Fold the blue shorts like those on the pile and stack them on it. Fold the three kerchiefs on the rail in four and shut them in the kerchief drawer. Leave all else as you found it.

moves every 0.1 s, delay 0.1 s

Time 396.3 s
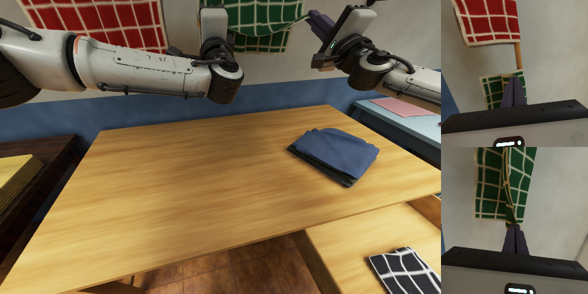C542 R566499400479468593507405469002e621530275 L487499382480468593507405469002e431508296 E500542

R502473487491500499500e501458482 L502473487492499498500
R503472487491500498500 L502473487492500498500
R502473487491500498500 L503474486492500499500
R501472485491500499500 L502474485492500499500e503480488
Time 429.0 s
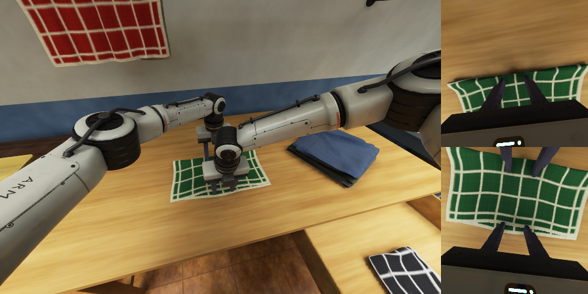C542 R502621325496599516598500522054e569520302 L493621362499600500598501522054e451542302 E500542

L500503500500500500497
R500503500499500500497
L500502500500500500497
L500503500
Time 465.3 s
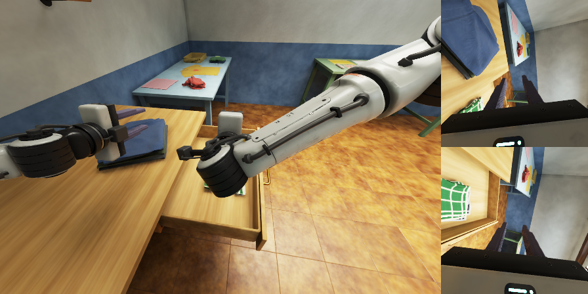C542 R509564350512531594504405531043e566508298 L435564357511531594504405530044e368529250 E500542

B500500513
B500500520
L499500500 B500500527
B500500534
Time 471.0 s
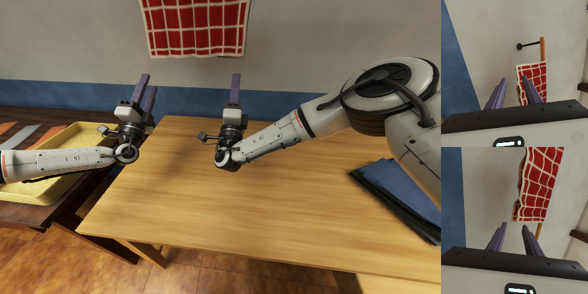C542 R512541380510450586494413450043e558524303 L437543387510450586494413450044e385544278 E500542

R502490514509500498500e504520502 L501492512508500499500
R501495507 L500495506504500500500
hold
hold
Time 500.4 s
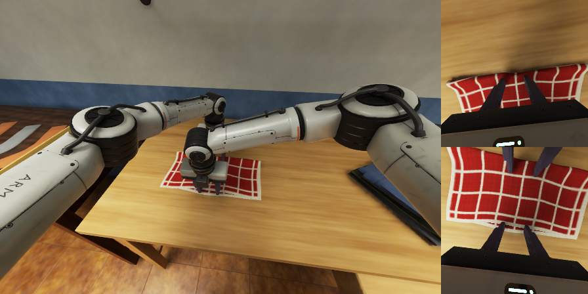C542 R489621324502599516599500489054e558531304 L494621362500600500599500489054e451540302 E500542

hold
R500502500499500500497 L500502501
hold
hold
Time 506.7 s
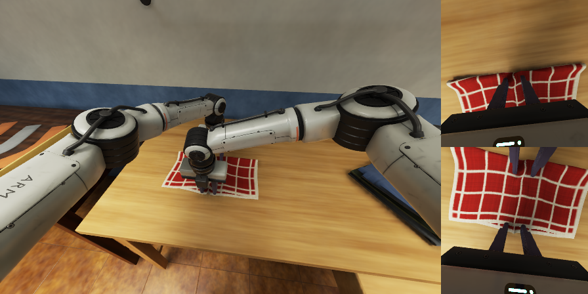C542 R489621325502599516599500489035e558531304 L494621362500600501599500489034e452540302 E500542

hold
R500503500500500500497 L499502500500500500497
hold
L500503500500500501497
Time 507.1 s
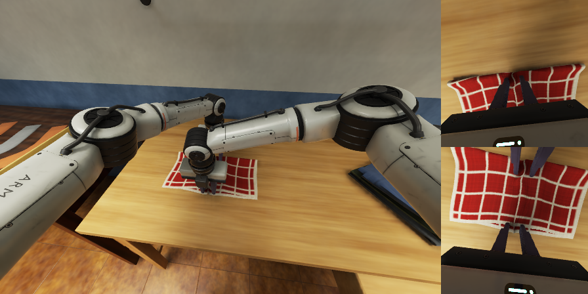C542 R489621325502599516599500489029e558531304 L494621362501600501599500489030e451540302 E500542

hold
R500503500500500500497 L500503500499500500497
hold
R500504500499500500497
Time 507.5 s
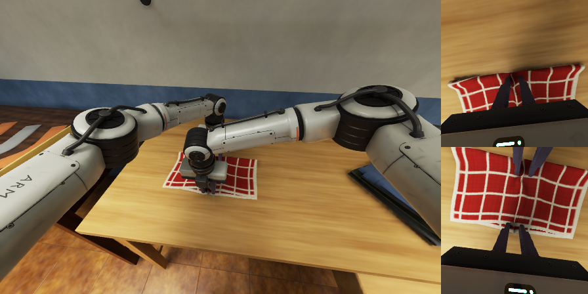C542 R489621325502599516599500489026e558531304 L494621362500600501599500489024e451540302 E500542

hold
R500503500500500500497 L499503500500500500497
hold
R500503500500500500497 L500503500500501501497
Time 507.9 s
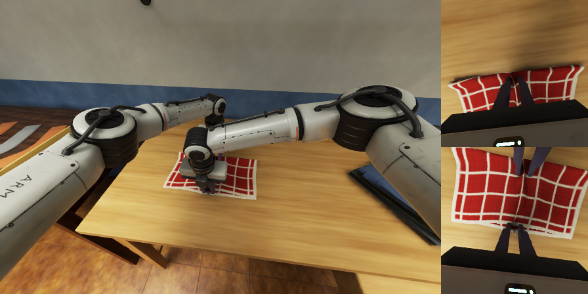C542 R488621325502599516599500489020e558531304 L494621362501600501599500489021e451540302 E500542

hold
R500504500500500500497 L500503500500500500496
hold
R500503500499500500492 L499503500499500500493
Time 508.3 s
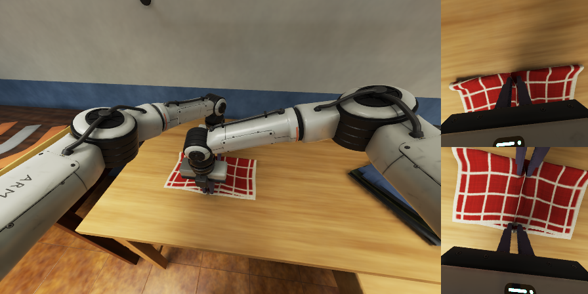C542 R488621325502599516599500489015e558531304 L494621363500600501599500489015e451540302 E500542

R500503500499500500492 L500503500499500500493
R500503500500500500495 L500503500500500500495
hold
R500504500
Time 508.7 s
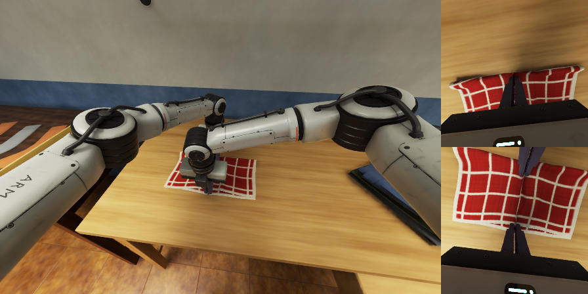C542 R488621325502599516599500489005e558531304 L494621362500600501599500489004e451540302 E500542

hold
hold
R500503500
hold
L500503500
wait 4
R500498500 L500497500
R501492500 L500491500
R501484500 L499483501
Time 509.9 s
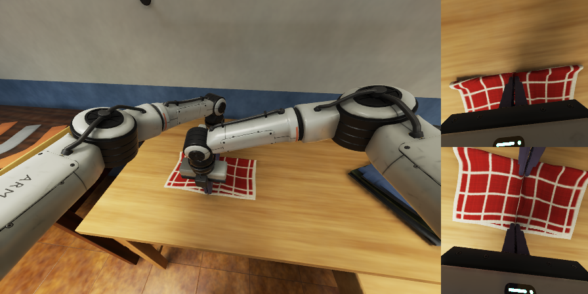C542 R488621325502599516599500489002e558531304 L494621362500600501599500489004e451540302 E500542

R501479500 L499478500499500500500
R501477500 L499476500
R501476500499500500500 L500476500
R501476499 L499476500
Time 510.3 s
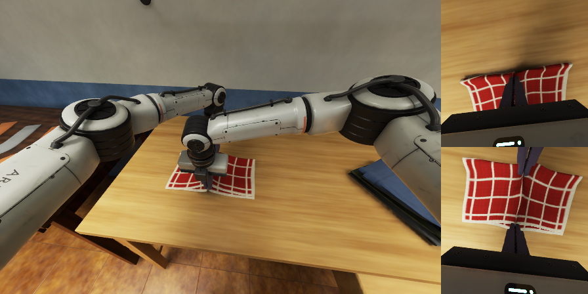C542 R489612325502599516599500489002e560527303 L494612362500600500599500489004e450536302 E500542

R500477499e502484497 L499476501500501501500
R500477500e500485497 L500477500
R500476500 L501476500
R500476500 L500476500
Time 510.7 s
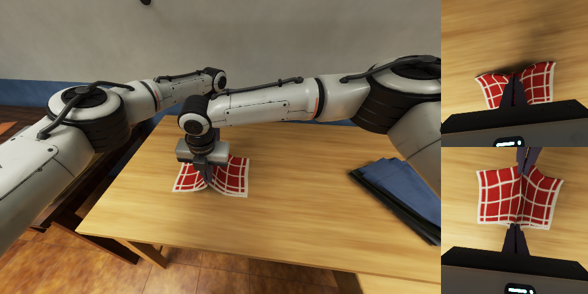C542 R489602324502599516599500489002e561521302 L494602362499600500599501488004e451531301 E500542

R500476500 L500476500
R500477500 L500477500e505487498
R500476500 L500477500e506487498
R500477500 L500476500500499500500e506489497
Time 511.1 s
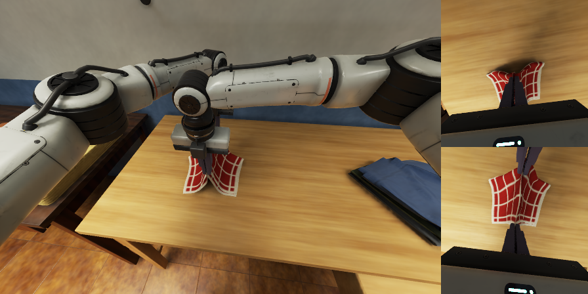C542 R489591324501599515599500489002e562516301 L494591362499600500599501488004e452525300 E500542

R500476500500498499500 L499477500499497499500e505490496
R503477499500494499500 L498477499500494499500
R505477497500491499500 L496477499500491499500
R508478496500489498500 L493478498500489499500
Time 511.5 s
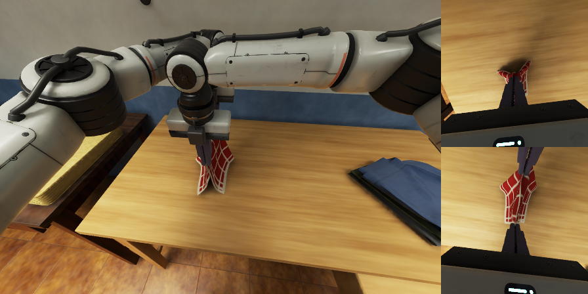C542 R490581324502599516600499493002e562512299 L493581362500600500600500493004e453520299 E500542

R509480497500488498500 L491480497500488498500
R509485498500488498500 L490484497500488498500
R509489499500487498500 L490489497500488498500
R509493501500487498500 L492493496500487498500
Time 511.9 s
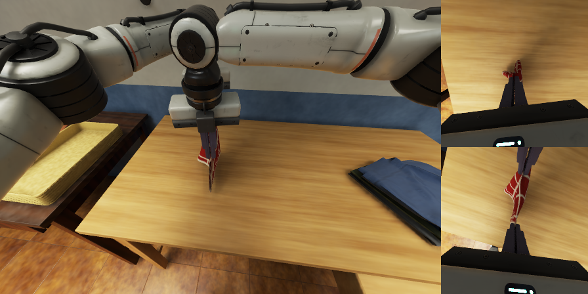C542 R493572323501599516599497510002e566509298 L490572361503600500599497510003e448516299 E500542

R509495502500487498500 L492495496501487498500
R509496502501487497500e508497498 L492496496501487498500
R508496502501487498500e508496497 L492496495501487498500
R508497501501487498500 L492497495501487498500
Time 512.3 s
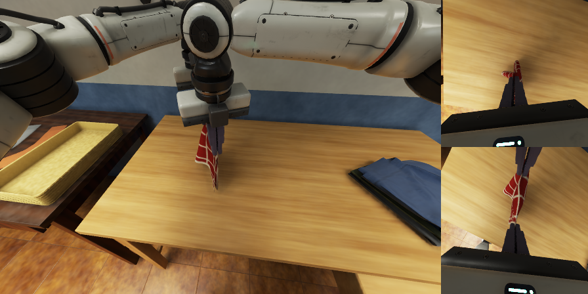C542 R497570324501599517595494530002e570508297 L486570359505600502595494530003e438513298 E500542

R509498501501488498500 L492498495500487498500e482493495
R508498502501488498500 L493497494500487498500
R508498502501487498500 L493497493501488498500
R508498502501487498500 L493499494501488498500
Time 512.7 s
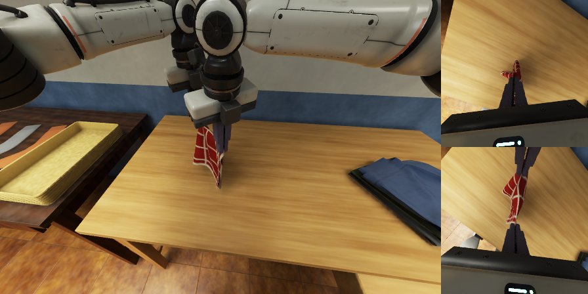C542 R501568324500598519587491548002e574508297 L483568357508600505587491548003e430510296 E500542

R508499502501487497500 L493499494500487498500
R508499501501487497500 L494499494500487498500
R507499501501487498500 L495499494501487498500
R507500502501487499500 L494500493501487499500
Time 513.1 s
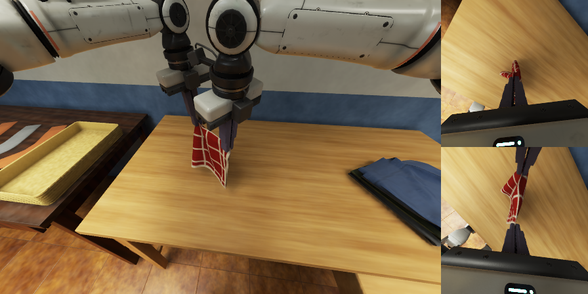C542 R504568325500598521576487564002e578509296 L480568354510599508576488564003e423508294 E500542

R506500503501487499500 L495500493501487500500e490492493
R506500503501487499500 L495500493501487500500
R506500503501487499500 L495500492501487499500
R506500504501487499500 L495500492501487499500
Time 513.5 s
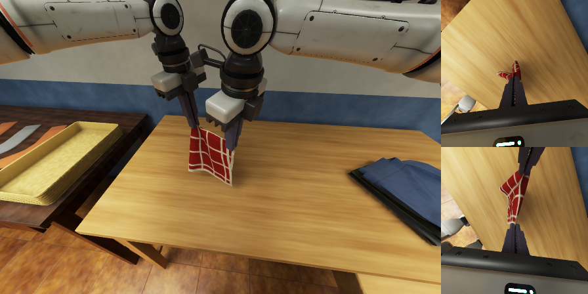C542 R507568326497598522561485577002e582510296 L478567351509599512561485578003e418505291 E500542

R505500505501487499500 L496500492501487500500
R505500506501487499500 L496500491501487500500
R505500506501487500500 L496499490502487500500
R504500507501487500500e509502497 L496500490501487500500e494491492
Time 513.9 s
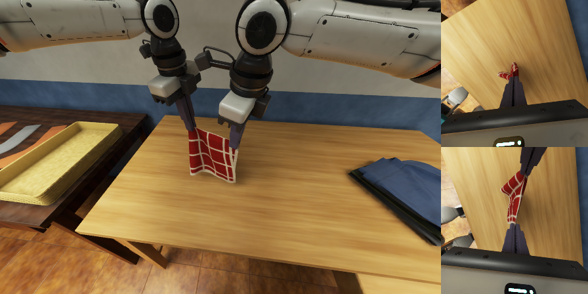C542 R509568329494597522544483588002e586513295 L476567347507599515545483588002e414503289 E500542

R504500507501487499500 L498500489501487499500
R504499507502488499500 L498500489501487499500
R504500507502488499500 L498500490501488500500
R503500506501490500500 L499500491501490500500
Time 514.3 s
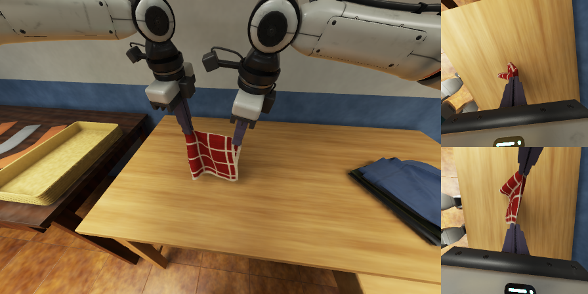C542 R511568332490597522526481595002e589514295 L475567343505598519526481595002e411500285 E500542

R502500504501493500500 L499500493500493500500
R501500502501496500500 L499500496500496500500
hold
hold
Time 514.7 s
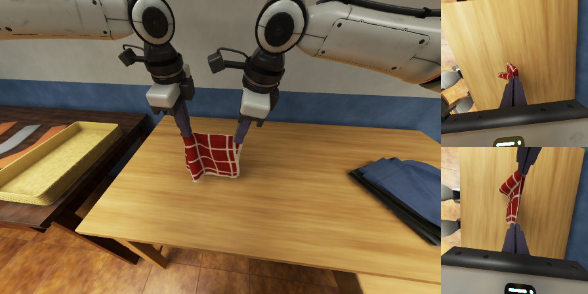C542 R512568334487597523515479597002e591515295 L474567339503598520515480597002e410499284 E500542

hold
hold
hold
hold
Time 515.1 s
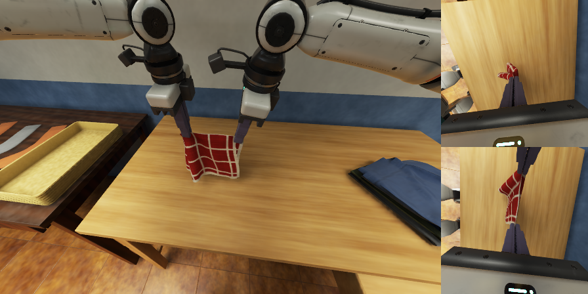C542 R512568334487597523515479597002e591515294 L474567339503598520515480597002e410498284 E500542

hold
hold
hold
hold
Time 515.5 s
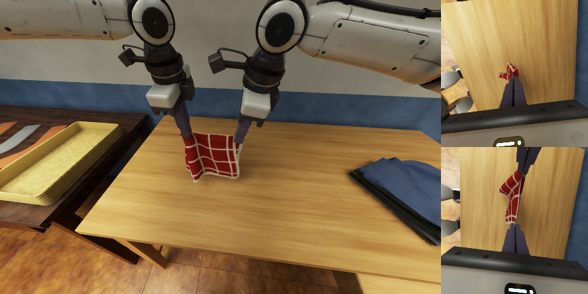C542 R512568334487597523515479597002e591515295 L474567339503598520515480597002e410499284 E500542

hold
B500500498
B500500493
B500500486
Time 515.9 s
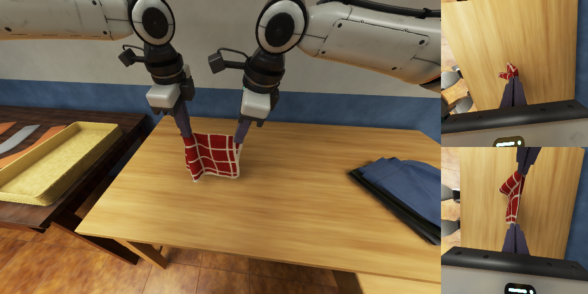C542 R512568334487597523515479597002e591515295 L474567339503598520515480597002e410499284 E500542

B500500479
B500500472
R501500500 B500500466
L501500501 B500500460
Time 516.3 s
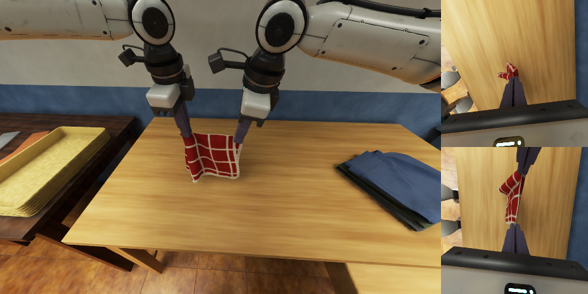C542 R512568334487597523515479597002e590515296 L474567339503598520515480597002e409499283 E500542

B500500453
B500500447
B500500443
R501500499 B500500438
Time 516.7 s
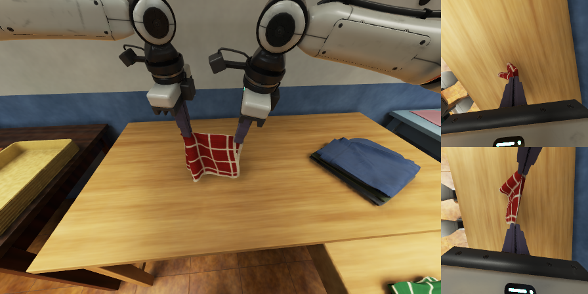C542 R512568334487597523515479597002e589515296 L475567340503598520515480597002e409499282 E500542

B500500433
R501500500 B500500429
L501500500 B500500426
B500500423
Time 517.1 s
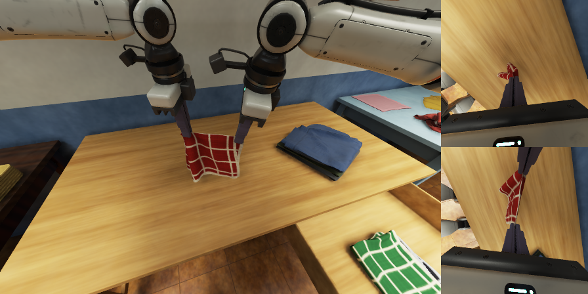C542 R512568333487597523515479597002e589515297 L475567340503598520515480597002e409499282 E500542

B500500421
B500500419
B500500417
B500500417
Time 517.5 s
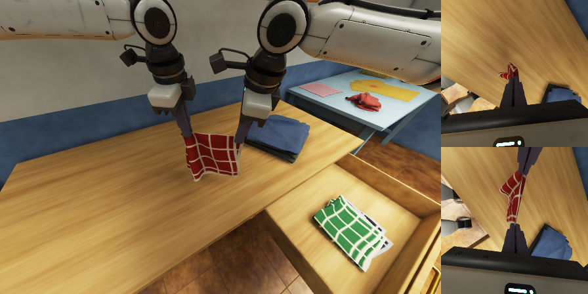C542 R512568334487597523515479597002e589515297 L475567340502598520515480597002e409499281 E500542

B500500417
B500500417
B500500418
B500500420
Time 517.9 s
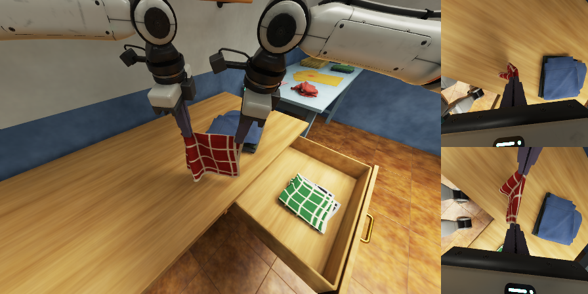C542 R512568334487597523515479597002e589515297 L475567340502598520515480597002e409499281 E500542

B500500423
B500500426
B500500429
B500500432
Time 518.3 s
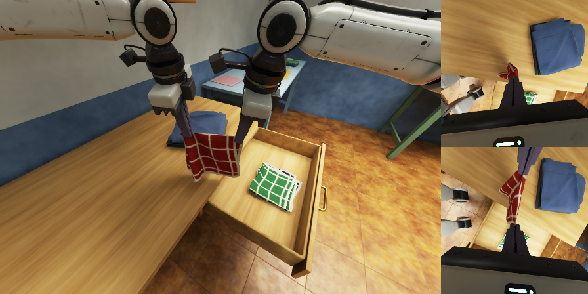C542 R512568334487597523515479597002e589515297 L475567340502598520515480597002e409499282 E500542

B500500437
B500500442
B500500447
L499500499 B500500452
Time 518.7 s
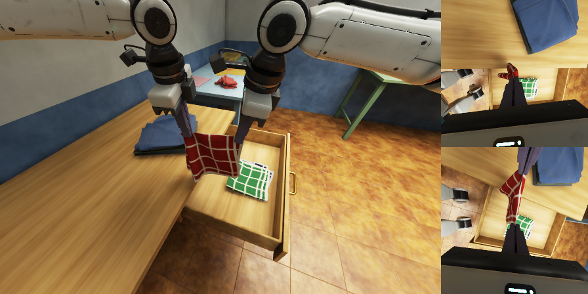C542 R512568334487597523515479597002e589515296 L475567340502598520515480597002e409499283 E500542

R499500500 B500500458
L499499500 B500500465
B500500472
B500500478
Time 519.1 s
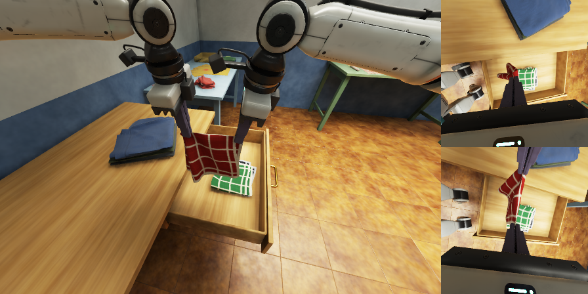C542 R512568334487597523515479597002e590515295 L475567340502598520515480597002e410499283 E500542

B500500484
R499500500 L499500500 B500500491
hold
hold
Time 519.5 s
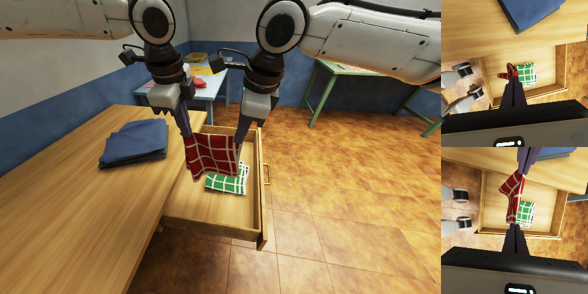C542 R512568334487597523515479597002e591515295 L474567340503598520515480597002e410499284 E500542

hold
hold
hold
hold
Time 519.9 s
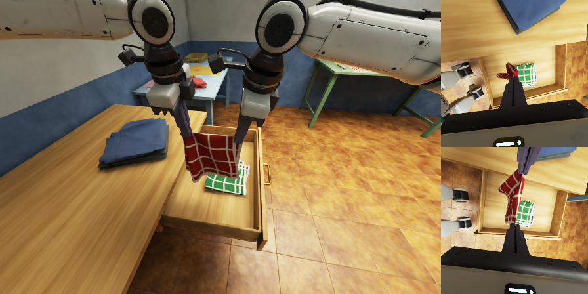C542 R512568334487597523515479597002e591515295 L474567340503598520515480597002e410499284 E500542

hold
hold
hold
hold
hold
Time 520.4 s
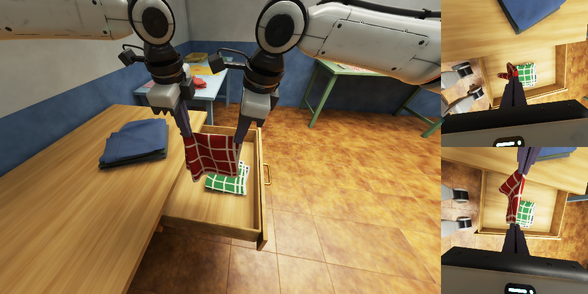C542 R512568334487597523515479597002e591515295 L474567340503598520515480597002e410499284 E500542

hold
hold
R501500501 L501500501
R504501506501500499500 L504501506501500500500
R508502513503501499500 L508502513503500499500
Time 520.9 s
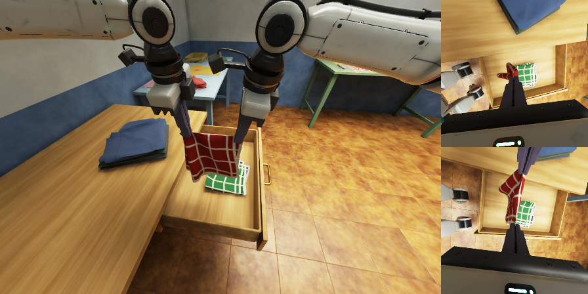C542 R512568334487597523515479597002e591515295 L475567340503598520515480597002e410499284 E500542

R512504522504501499500 L512504522505501499500
R515505528505501498500 L514506528506501499500
R516506531506501497500 L515508531506500499500
R514507531507501497500 L514508532507500498500e516506509
